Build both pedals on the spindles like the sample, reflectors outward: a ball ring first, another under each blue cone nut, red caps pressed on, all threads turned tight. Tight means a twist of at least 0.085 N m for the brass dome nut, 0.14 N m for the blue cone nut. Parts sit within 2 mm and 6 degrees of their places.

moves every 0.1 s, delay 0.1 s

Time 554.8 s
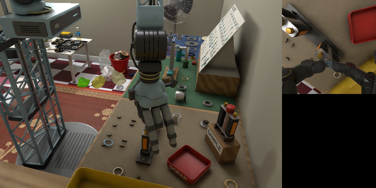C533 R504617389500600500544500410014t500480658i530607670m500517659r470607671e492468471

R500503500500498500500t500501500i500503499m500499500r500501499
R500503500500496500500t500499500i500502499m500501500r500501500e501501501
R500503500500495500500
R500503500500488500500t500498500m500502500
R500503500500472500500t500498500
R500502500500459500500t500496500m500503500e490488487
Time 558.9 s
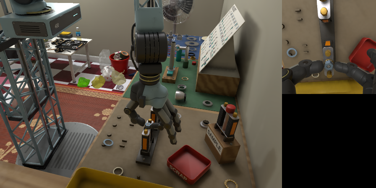C533 R505618389500600500596500472023t500476657i530597675m500522660r470596675e488463464

R500501500500451500500t500505501i500528482m500496500r500528482
R501501501500451500500t500506501m500495500
R500501500500458500500m500495500
R499501500500477500500t500499500m500495500
Rt500503497i500500501m500492496r500501500
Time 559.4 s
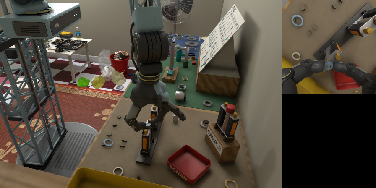C533 R505618389500600500586500551017t500478658i530624658m500519660r470623658e480457453

R500501501500502500500t500510494i500493506m500482490r500494505
R500501500500510500500t500517490m500475483r500493506
R500501500500525500500i500490508r500492506e510506514
R500501500500537500500t500517491i500494505m500474484r500492506
R500501500500543500500i500496503r500492506
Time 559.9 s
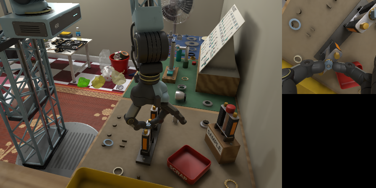C533 R505618389500600500595500531014t500480657i530612667m500517659r470617663e482458455

R500502500500543500500i500498502r500492505e513511518
R500503499500543500500r500492505
R500503499500543500500i500498501r500492505e513513518
R500504500500544500500i500497502r500492505
R500504501500544500500i500495503r500492505
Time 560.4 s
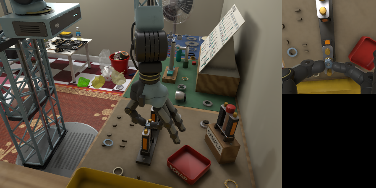C533 R505617388500600500589500455013t500480658i530608670m500516659r470605671e488463464

R500504502500544500500e512515516
R500504500500537500500
R500505500500521500500
Ri500498501
hold
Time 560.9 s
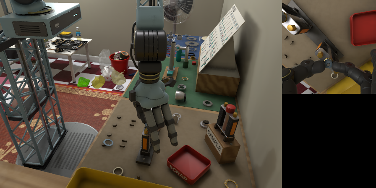C533 R505617389500600500550500413013t500480657i530604673m500516660r470598675e493469471

hold
Rt500510495m500483491
Rt500502499i500501500m500497499
Rt500499500m500500501
Rm500501500
Rt500499500
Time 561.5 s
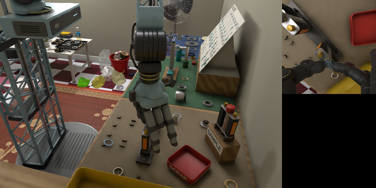C533 R505617388501600500550500413014t500479657i530604673m500516659r470598675e493469471

Rt500498500i500501499m500502500
Rt500497500m500503500
R500502501t500495500i500500499m500504500
R500496501m500504500
R500485502t500498500i500504497r500506497
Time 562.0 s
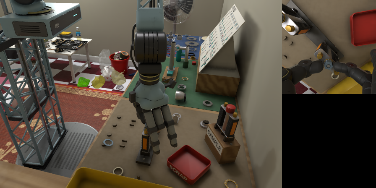C533 R505618389500600500549500413022t500475657i530603673m500520660r470598675e493469471

R500475509499502500500t500499501i500513492m500503500r500515491
R499469527498508500500t500496501i500516489m500505500r500519487e492474536
R500474545497513499500i500514490m500505500r500517488e491472551
R500491561496516498500i500506495m500504500r500512490e492478558
R500507569496519497500i500505496r500508493e493486560
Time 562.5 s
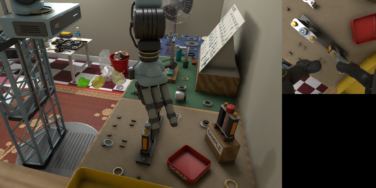C533 R505605402502600497537496407032t500471658i530618663m500527660r470618663e489458484

R500515572496520497500i500505496r500505496e493492561
R503515571496520497500i500505496e492494561
R506515571496520496500i500504496e490498561
R510515569496520496500e489503562
R513515567496520495500e487506563
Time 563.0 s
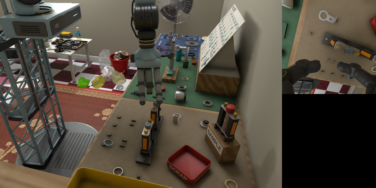C533 R506611435505599488504488401035t500470658i530623658m500528660r470625657e485454515

R517515565496519495500e485510562
R521514561496518495500e484515561
R523514557497518494500e483519560
R524514554497517494500e482523559
R524514552497516494500e480528557
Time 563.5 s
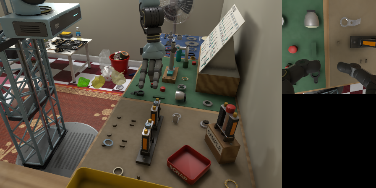C533 R515618468508597478468482407035t500470658i530625657m500528660r470624657e478461548

R523519548498515494500e482533552
R520531542498514494500
R515536531499510496500
R508533517500505498500
R503522506
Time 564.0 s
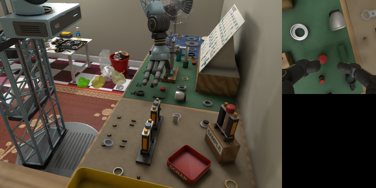C533 R527632492510595471443482420035t500470658i530625657m500528660r470624657e471481574

R501511501500500499500
R500503500
hold
hold
hold
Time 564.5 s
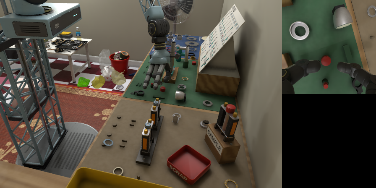C533 R527636493511595471443482420035t500470658i530625657m500528660r470624657e472485574

R500513499e504507499
R500524499e509515497
R500526499e510516495
R501520499e507511497
R500511500
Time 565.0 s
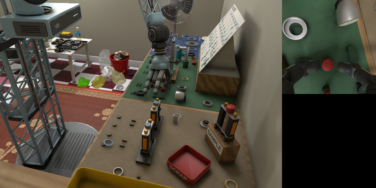C533 R527644492511595471443482420035t500470658i530625657m500528660r470624657e475490573

hold
Rt500499501
Rt500501501m500498500
Rt500504501m500495500
hold
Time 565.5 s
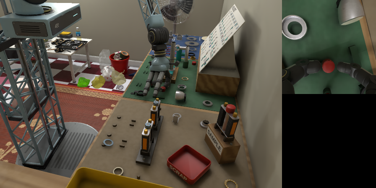C533 R527646493511595471443482420033t500471657i530625657m500528660r470624657e476491572

R499502499m500495500
Rt500503500m500495500
Rm500499500
Rt500499500i500499501m500498499
Rt500500499i500495505m500496497r500497502
Rt500502498i500493506m500492496r500492506
Rt500502499i500493506m500493497r500492506
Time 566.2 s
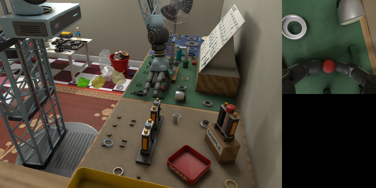C533 R527646493511595471443482420024t500475657i530624658m500522660r470623658e477491572

Ri500492506m500496499r500492506
Rt500501500i500492506m500498500r500492506
Ri500492506r500492505
R500500499i500494504r500492505
R499492498500501500500i500497502r500495503
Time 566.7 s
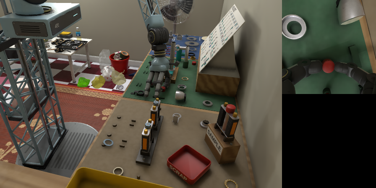C533 R527646493511595471443482420023t500474657i530612667m500521660r470611667e477491572

R497482494501503500500
R491473485501507500500
R484470474502512500500e497478493
R477472462502517500500t500502500i500499500m500496499r500501500
R473474454502522501500t500503500i500498501r500499501
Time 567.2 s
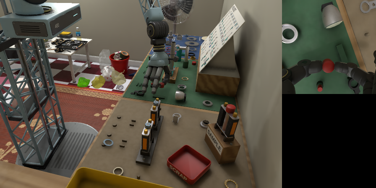C533 R523635487509595472435484426024t500474657i530609669m500521660r470606670e475484570

R473476448502524501500t500504499i500496502m500495498r500496502e511491479
R477475445501525501500i500493504m500494498r500494503e513497479
R483475442500526501500t500504498i500492504m500493497r500493503e516503478
R491475440499526502500i500493504r500493503e519508476
R498476439499525502500i500494503m500493497r500494503e522514473
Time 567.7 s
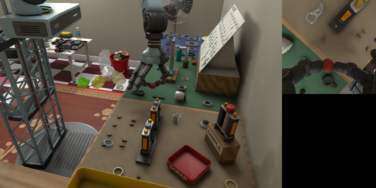C533 R511621460496596473410486460022t500475658i530602673m500521660r470601673e481479559

R503477440498524501500t500505498i500495502m500492497e523518471
R506481446498521501500e521519473
R507487454498518501500
R505496467498513501500
R503504479498508500500
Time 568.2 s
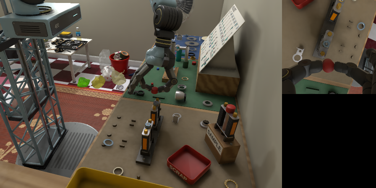C533 R512610431484596476401483500022t500475658i530595676m500520660r470596676e493487543

R501505491499503500500
Rt500504498m500495498r500499500
Rt500502499i500503499m500497499r500503499
Ri500507497r500507497
R500502499i500509496r500509496
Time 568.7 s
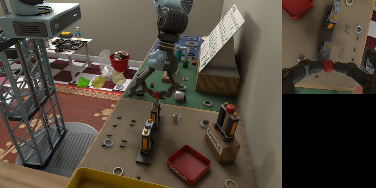C533 R512611425481595476402483507022t500475658i530595676m500520660r470595676e496491539

R499503494499500499500i500508496r500507496
R498505489499500497500
R499507490i500503498r500503498
R499509494
R500509497
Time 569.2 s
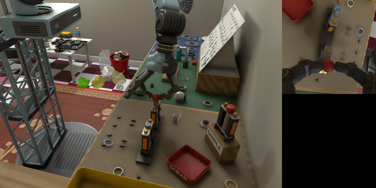C533 R512612422484595475401485507023t500475658i530605671m500521660r470605671e496490537

R500508499
R500507500
R500507500
R500507500
R500506500
